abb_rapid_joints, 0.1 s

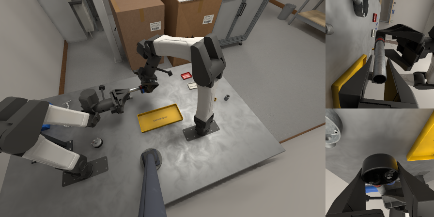R joints 26 15 94 62 61 -73, 367 -99 96, -10 50 -86, -98 -20 -1, 64. L joints 28 6 155 -55 38 -106, 356 19 114, 15 -98 -16, -5 -17 98, 30. Camera -96 -22 630, 48 -17 -86, -33 -94 0
T_ROB_R: MoveAbsJ [25.9,15.0,93.8,62.5,60.5,-73.5], vmax, fine, tool0;
T_ROB_R: g_MoveTo 64.4;
T_ROB_L: MoveAbsJ [28.1,5.6,154.5,-55.0,38.0,-106.2], vmax, fine, tool0;
T_ROB_L: g_MoveTo 30.0;

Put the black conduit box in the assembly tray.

T_ROB_R: MoveAbsJ [25.9,15.0,93.8,62.8,60.5,-73.5], vmax, fine, tool0;
T_ROB_R: g_MoveTo 54.4;
T_ROB_L: MoveAbsJ [28.1,5.6,154.5,-55.7,38.0,-106.8], vmax, fine, tool0;
T_ROB_L: g_MoveTo 40.1;
